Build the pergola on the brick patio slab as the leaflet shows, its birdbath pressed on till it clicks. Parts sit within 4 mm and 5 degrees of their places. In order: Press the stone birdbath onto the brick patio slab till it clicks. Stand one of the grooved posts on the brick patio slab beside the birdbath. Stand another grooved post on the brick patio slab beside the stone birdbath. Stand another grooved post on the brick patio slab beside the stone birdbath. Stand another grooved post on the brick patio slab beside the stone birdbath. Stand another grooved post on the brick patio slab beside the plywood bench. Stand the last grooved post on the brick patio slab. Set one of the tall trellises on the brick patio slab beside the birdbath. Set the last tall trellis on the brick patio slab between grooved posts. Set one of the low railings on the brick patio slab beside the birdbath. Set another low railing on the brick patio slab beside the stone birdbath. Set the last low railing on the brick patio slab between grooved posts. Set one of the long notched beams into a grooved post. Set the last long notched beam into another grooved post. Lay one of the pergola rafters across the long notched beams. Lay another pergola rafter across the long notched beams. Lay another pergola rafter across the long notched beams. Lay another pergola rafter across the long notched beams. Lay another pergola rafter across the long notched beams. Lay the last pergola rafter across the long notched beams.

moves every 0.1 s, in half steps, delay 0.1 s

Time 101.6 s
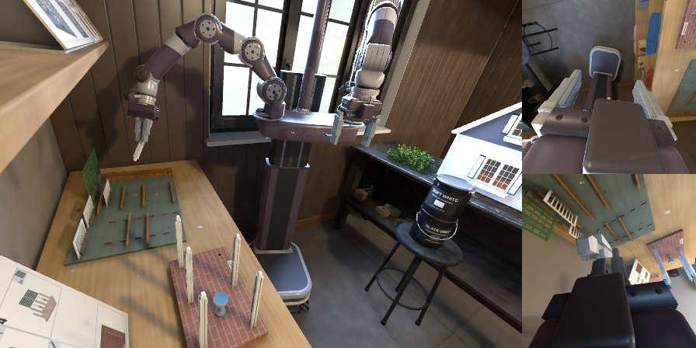C528 R402586454499593464600503506013e454486487 L574554418501600500401501486094e594463475

R599500440523450502500
R596500441522450504500
R596500441523452507500
R594498440523452508500
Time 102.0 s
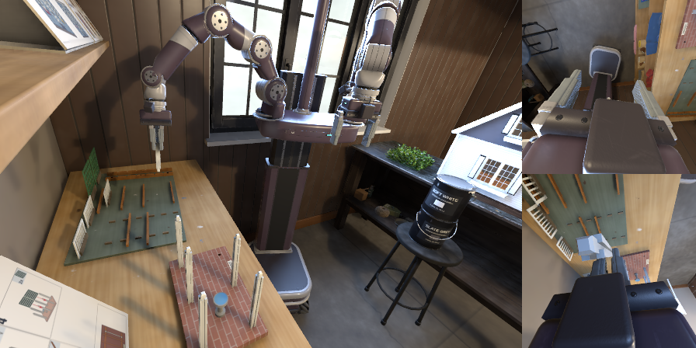C528 R422586441506598481591503541013e463481475 L574554418501600500401501486094e594463475

R593498438519452511500
R591498437516452514500
R589496438514452518500
R588498439513452519500
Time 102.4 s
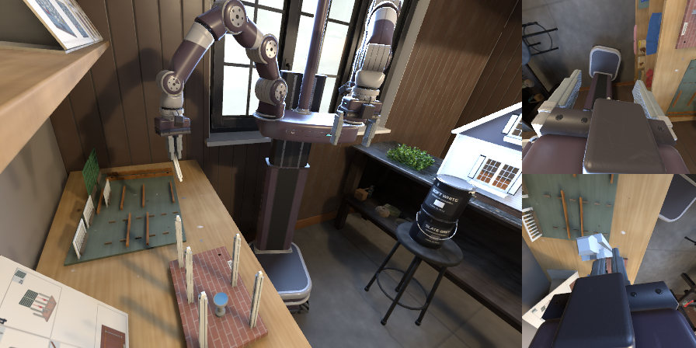C528 R443587427499600498568502573013e479477461 L574554418501600500401501486094e594463475

R589498438513452519500
R587500437513452519500
R585504436513450519500
R580522438510450520500
